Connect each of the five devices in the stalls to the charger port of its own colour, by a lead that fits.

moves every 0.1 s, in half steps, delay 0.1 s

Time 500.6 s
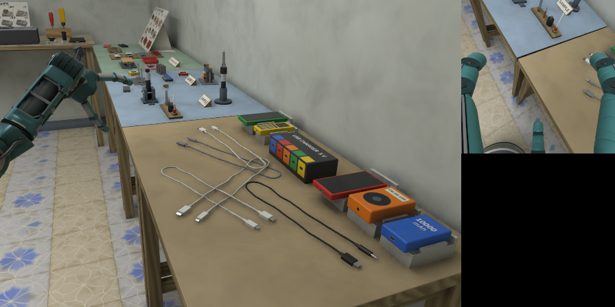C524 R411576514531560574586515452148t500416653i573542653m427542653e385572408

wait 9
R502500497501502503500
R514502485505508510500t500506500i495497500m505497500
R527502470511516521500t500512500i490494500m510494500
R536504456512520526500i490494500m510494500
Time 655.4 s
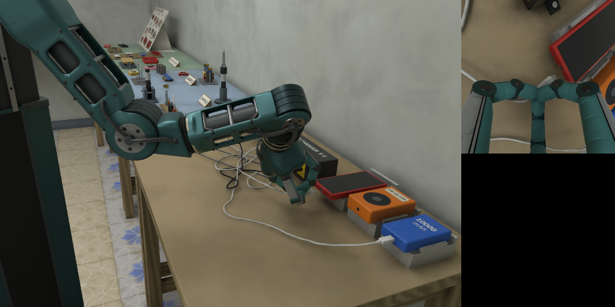C524 R540600430547586518571475434000t500491637i505503634m492505637e459557409

hold
hold
R506500504498498498500
R514500508
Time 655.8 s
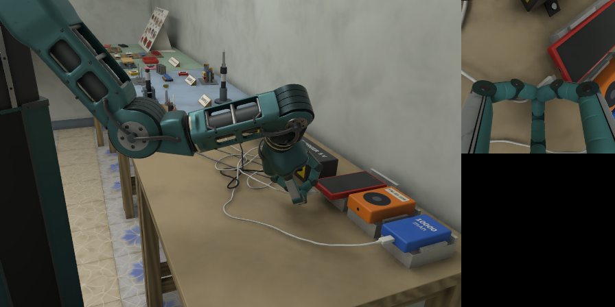C524 R540600430547586518571475434000t500491637i505503634m492505637e461556409

R514500506
R510500504
R508500504
R512500504
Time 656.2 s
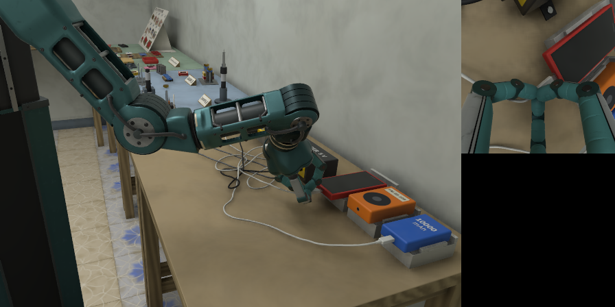C524 R543600432547586518572474435000t500491637i505503634m492505637e463555409

R514500504
R514500506
R514500506
R514500506
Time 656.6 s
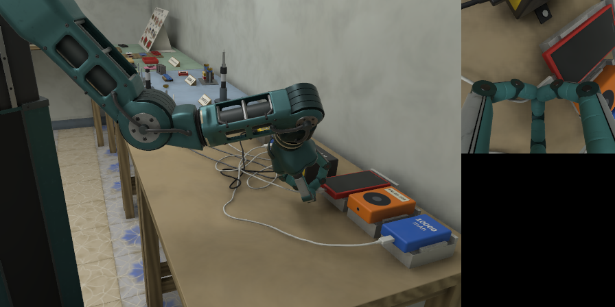C524 R545600433547586518572474435000t500491637i505503634m492505637e465553410

R512500504
R510500502
Rt500517486i482489483m522487479
R506498502t500519484i479488479m524486475
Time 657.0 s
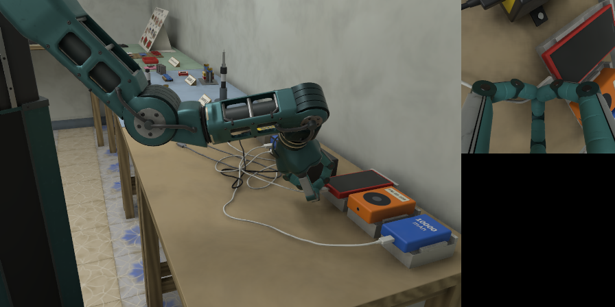C524 R547600433547586518572474435000t500491637i505503634m492505637e467551410

Rt500520482i477487476m526485472
Rt500521480i476486474m527484470
hold
R508500504
R512498504
R516498506
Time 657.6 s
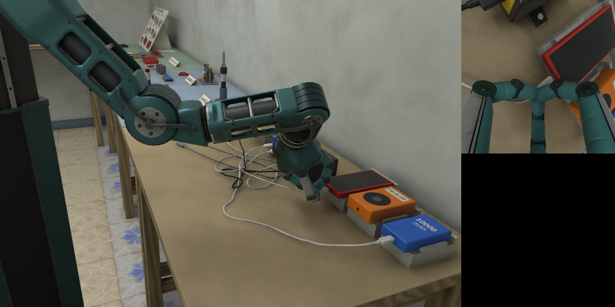C524 R548600434547587518572475435000t500491637i505503635m492505637e468551410

R518498506
R518498506
R520498508
hold
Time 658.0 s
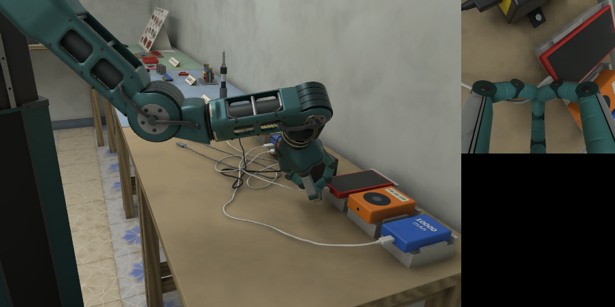C524 R548600434546587518572475435000t500491637i505503635m492505637e469549411

hold
hold
R510498504500500498500t500519482i479488477m525486473
R500498500t500509491i490494490m514492486
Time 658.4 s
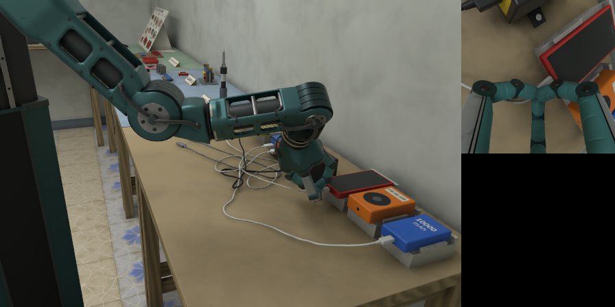C524 R548600434547587518572475435000t500491637i505503635m492505637e469550411

R498500498500500494500t500497498i504502500m499500497
R498500498502500490500t500492500i510506502m493504500
R494498498506500482500t500491500i511507503
R488494496510500476500i508505502m494504501
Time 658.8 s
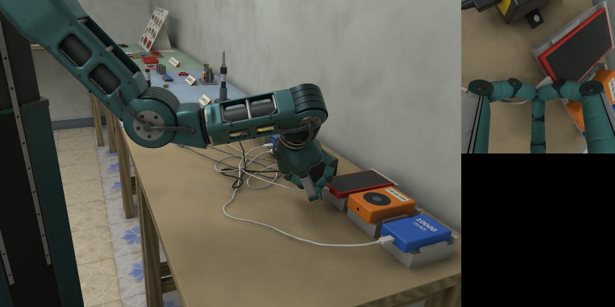C524 R549600434552584519570471435009t500486636i510506635m489506636e466552410

R480488492510500474500t500498500i503502501
R474480490510500476500m499500500
R466472488510500476500t500501500
R460466484508500480500
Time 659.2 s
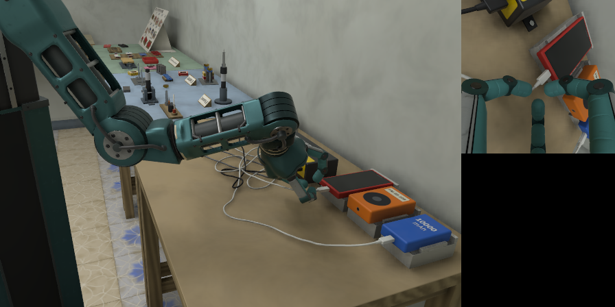C524 R543595432568569525563463432019t500482636i516509637m485509637e451562408

R454470482504500488500
R454478482
R470490488
hold
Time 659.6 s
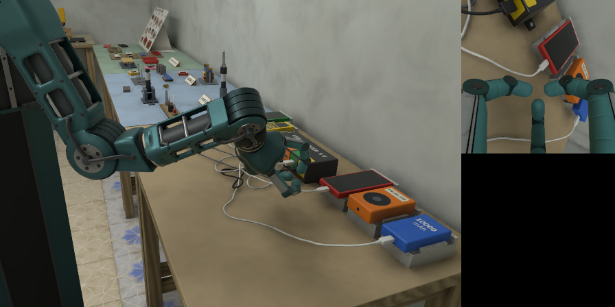C524 R535590429571565527561461431019t500483636i515509637m485509637e443566407

R500502500
hold
hold
R500490500e500490500
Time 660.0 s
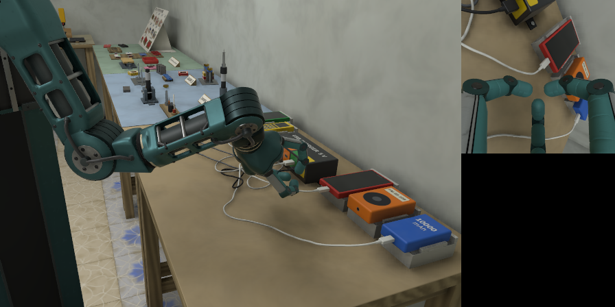C524 R535590428571565527561461431019t500483636i515509637m485509637e442566406

R500474500e500472500
R500458500e500460500
R500452500e502456500
R500452500e502456500
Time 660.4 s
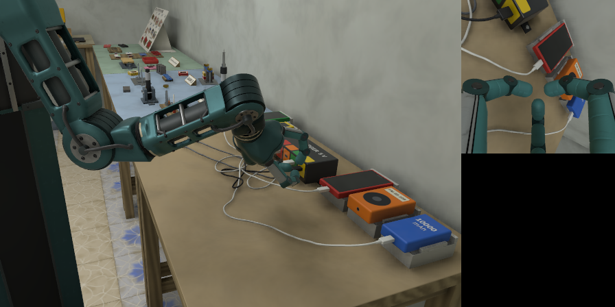C524 R534582428571565527561461431019t500483636i515509637m485509637e442559406

R500460500e500458500
R500476500e498468500
hold
hold
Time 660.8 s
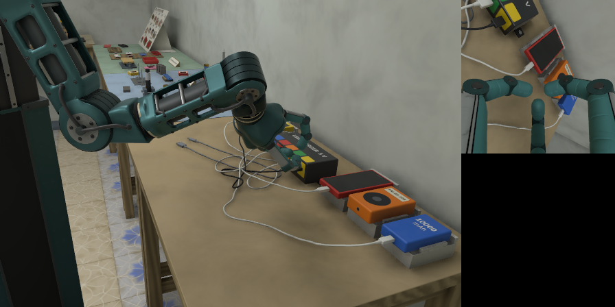C524 R535577428571565527561461431019t500483636i515509637m485509637e442552406

hold
hold
hold
R486500516496484496500
R470502532492470492500
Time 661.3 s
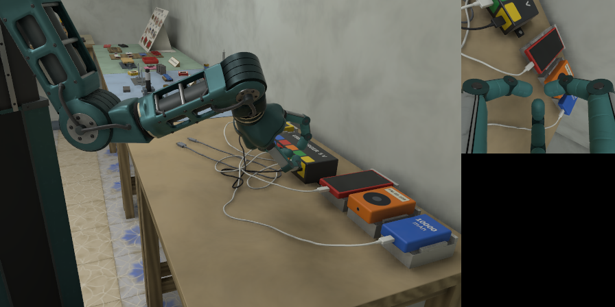C524 R534577429571565527562461432019t500483636i515509637m485509637e442553407

R458504544492464490500
R452506552492464488500
R450508556492464486500
R450508556494464486500
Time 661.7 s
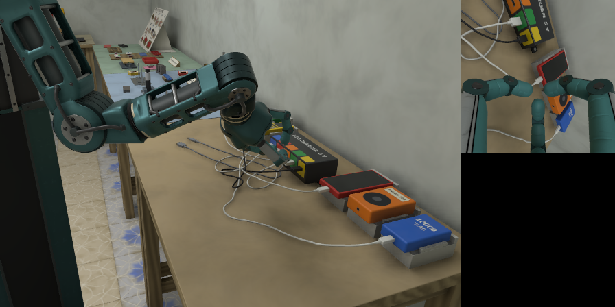C524 R525578439567561542574451453019t500483636i515509637m485509637e436555409

R450506554494464488500
R452508554494464488500
R452508556492464488500
R452508556492464488500
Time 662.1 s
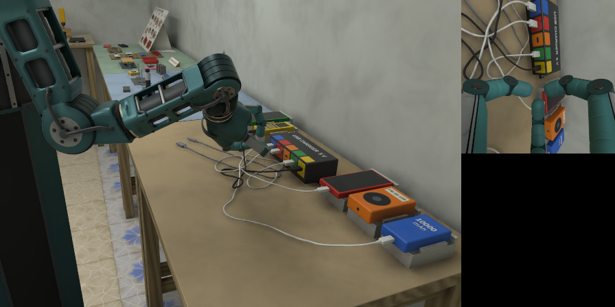C524 R515579450561558554578443474019t500483636i515509637m485509637e431556410

R452508556492464488500
R452510556492464490500
R454510556490464490500
R454510556490464490500
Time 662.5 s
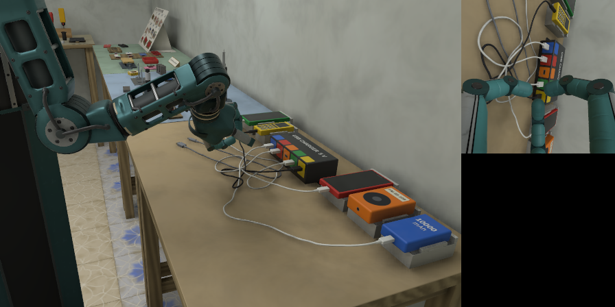C524 R504581463550557566576435499019t500483636i515509637m485509637e427557412

R452512556490464488500
R452512556488466488500
R454512558488466488500
R456512558488466488500
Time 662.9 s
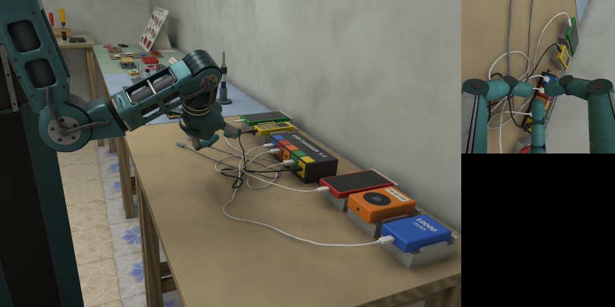C524 R492584477535559573565429527019t500483636i515509637m485509637e426557416

R456516556486466488500
R456516554486466488500
R458518554486466490500
R460520554484466490500
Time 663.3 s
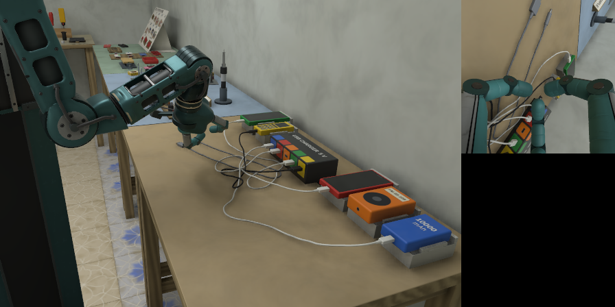C524 R483587487523564574551428546019t500483636i515509637m485509637e426557419

R464522554482466492500
R468526550482468494500
R474532544482468498500
R482534536482470502500
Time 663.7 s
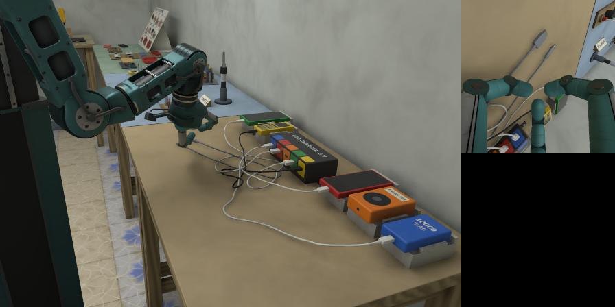C524 R474593500507573568530433568019t500483636i515509637m485509637e430554429

R492520520488482502500
R496506506
hold
hold
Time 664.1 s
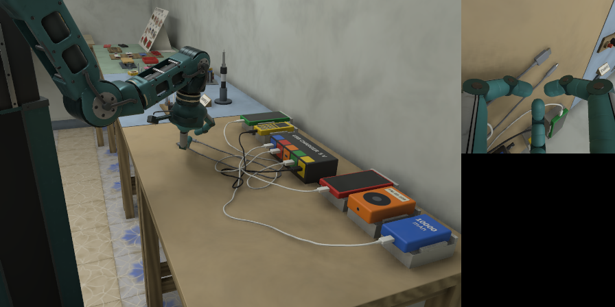C524 R472597504499578563523439576019t500483636i515509637m485509637e432552433

hold
R502500500
R494510510498498506500
R480524526492496518500
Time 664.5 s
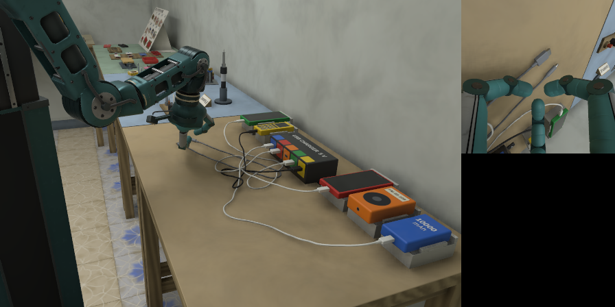C524 R472597504499578563523439576019t500483636i515509637m485509637e433552433

R476534532486496522500
R482538526478498516500
R490530516478498510500
R494516506486498508500
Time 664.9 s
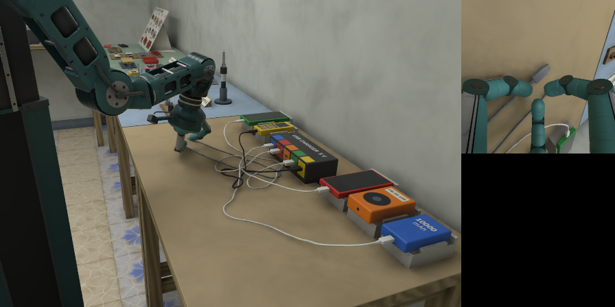C524 R468604509488583555528450582019t500483636i515509637m485509637e437548441

R500508502486498510500
R502504500482498514500
R502502502478496518500
R504502504476496520500
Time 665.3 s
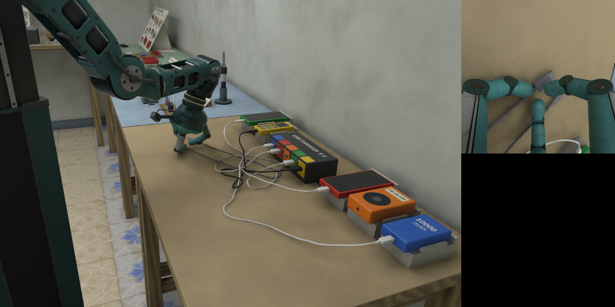C524 R467607510478588542531465589018t500483636i515509637m485509637e445539452

R502504504480496514500
R500508500490498506500
R496510496
hold
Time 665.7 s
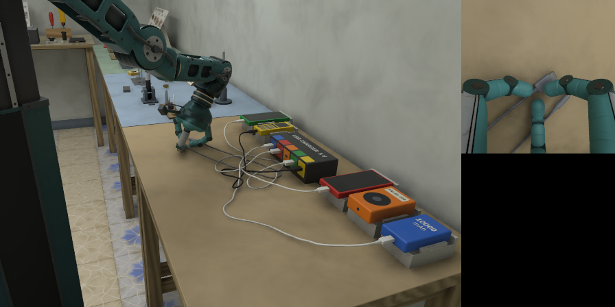C524 R467608510470590531531478593018t500483636i515509637m485509637e451529460

hold
R500502500
hold
hold
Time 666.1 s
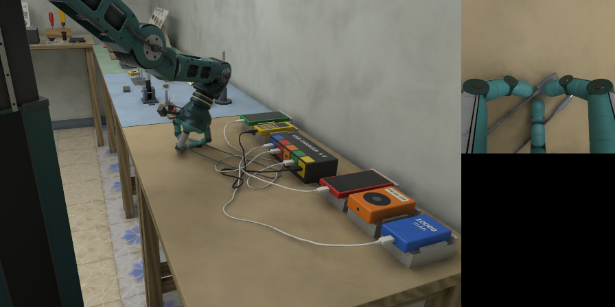C524 R467609510470590532531478592018t500483636i515509637m485509636e451529460

R498504500t500504501i495497500m504498501
R498506502
Rt500504501
Rm501500500
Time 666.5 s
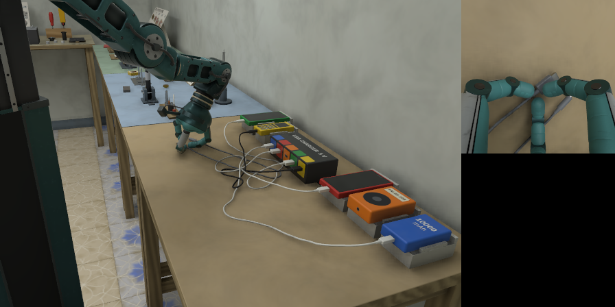C524 R467609510470590532531478592011t500486636i513507637m488507636e451529460

R498506500t500507495i489494492m510494492
Rt500513490i481489484m518490484
Rt500514489i481489484m518490484
Rt500512491i487492489m516491486
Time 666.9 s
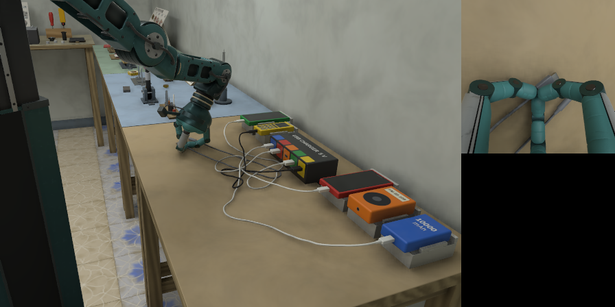C524 R467609510470590532531478592002t500490635i506503632m492505634e452528460

Rt500517486i481489482m522487478
Rt500518485i479488480m524486476
Rt500519484i479488479m524486475
Ri478487478m525486474
